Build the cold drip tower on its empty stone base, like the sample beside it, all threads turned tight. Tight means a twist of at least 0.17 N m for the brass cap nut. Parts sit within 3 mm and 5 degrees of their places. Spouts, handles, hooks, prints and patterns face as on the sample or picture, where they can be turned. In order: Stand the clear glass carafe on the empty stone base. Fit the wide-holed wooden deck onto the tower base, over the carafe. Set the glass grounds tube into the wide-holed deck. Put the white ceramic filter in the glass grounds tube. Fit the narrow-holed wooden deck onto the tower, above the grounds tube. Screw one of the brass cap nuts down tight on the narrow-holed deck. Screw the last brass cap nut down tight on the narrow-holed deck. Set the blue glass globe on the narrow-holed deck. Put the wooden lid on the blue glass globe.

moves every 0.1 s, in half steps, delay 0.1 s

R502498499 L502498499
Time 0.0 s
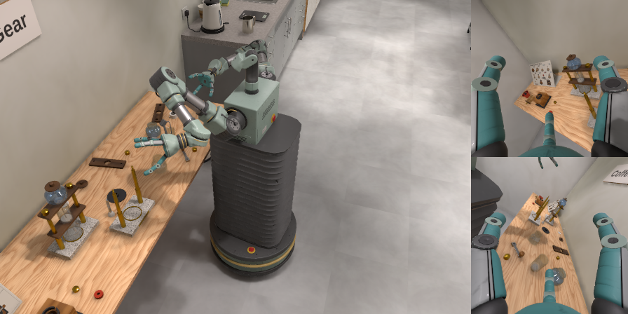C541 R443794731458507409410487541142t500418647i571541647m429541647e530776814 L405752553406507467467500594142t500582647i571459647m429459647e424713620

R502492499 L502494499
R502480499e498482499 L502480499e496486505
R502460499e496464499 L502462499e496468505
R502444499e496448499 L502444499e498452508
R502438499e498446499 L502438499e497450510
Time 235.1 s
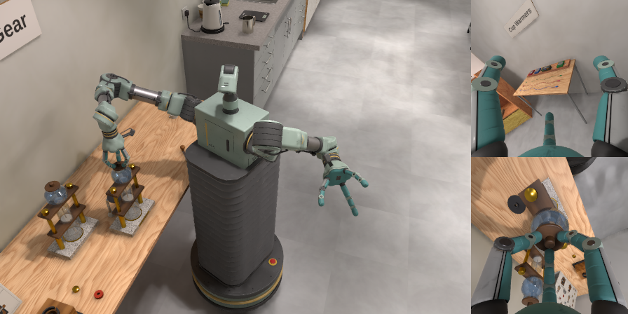C541 R373782572500600500518500402030t500477646i520512647m480511647e360730641 L584734473512507401401500488142t500582647i571459647m429459647e523695506

R501464502t500490500i509505500m491505500
R510446509498500501500
R523430520494500507500
R544430540490500512500
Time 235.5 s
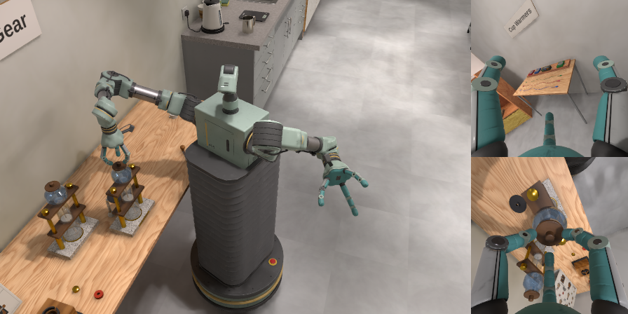C541 R374774573499600498518499402049t500467646i528516647m472516647e362726643 L583734473512507401401500488142t500582647i571459647m429459647e523695506

R570450561489500516500
R584474575487500515500
R586488576488500513500
R570494565491500510500
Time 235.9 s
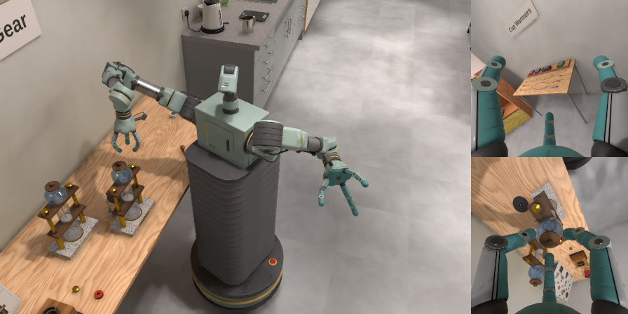C541 R385768583491599492518493402050t500467646i529517647m471516647e365721651 L584734473512507401401500488142t500582647i571459647m429459647e523695506

R551496547
R529498528499500502500
hold
R505498504
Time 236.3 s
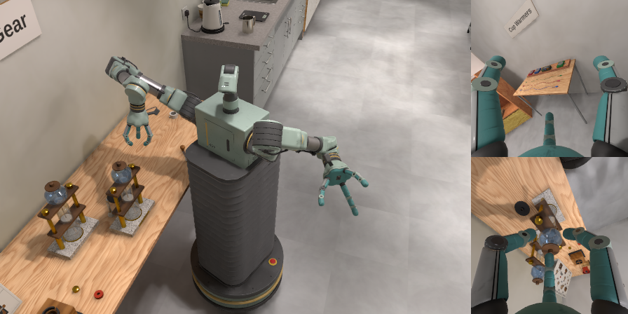C541 R393767590487598489518491402050t500467646i529517647m471516647e367719658 L584734473512507401401500488142t500582647i571459647m429459647e522695506

hold
hold
hold
hold
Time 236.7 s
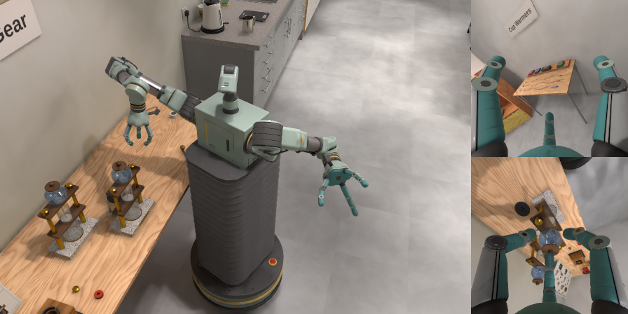C541 R393767590487599489518491402050t500467646i529517647m471516647e367719658 L584734473512507401401500488142t500582647i571459647m429459647e522695506

hold
hold
hold
hold
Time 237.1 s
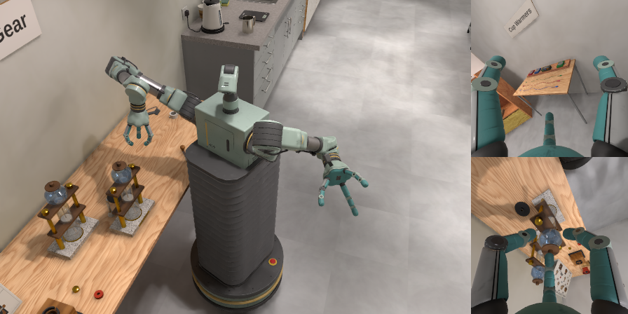C541 R393767590487599489518491402050t500467646i529517647m471516647e367719658 L584734473512507401401500488142t500582647i571459647m429459647e522695506

hold
hold
hold
hold
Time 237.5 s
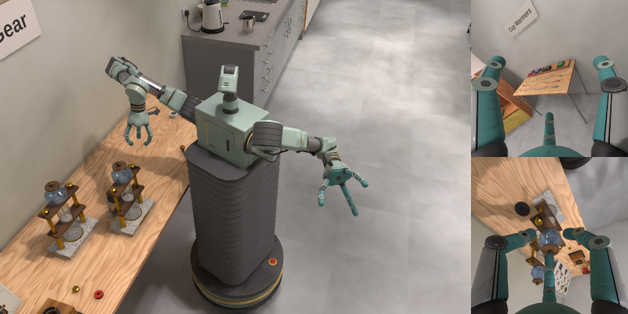C541 R393767590487599489518491402050t500467646i529517647m471516647e367719658 L584734473512507401401500488142t500582647i571459647m429459647e522695506

done
